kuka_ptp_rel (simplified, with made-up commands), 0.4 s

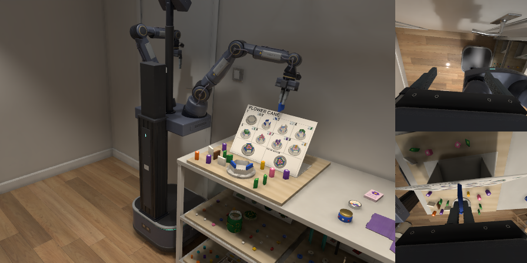R joints 59 19 -20 57 -8 91 -74, 146 -690 353, -20 6 -98, -4 -100 -5, 9. L joints 19 -19 21 112 -14 86 2, 269 267 400, 0 0 -100, 0 -100 0, 110. Torso joints 581. Base. Camera -1332 -1406 776, 70 62 -36, 67 -74 4

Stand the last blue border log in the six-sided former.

R: PTP_REL {A1 7.71, A2 -0.41, A3 -5.15, A4 13.64, A5 5.37, A6 -10.45, A7 9.43}
R: GRIP(5.9)
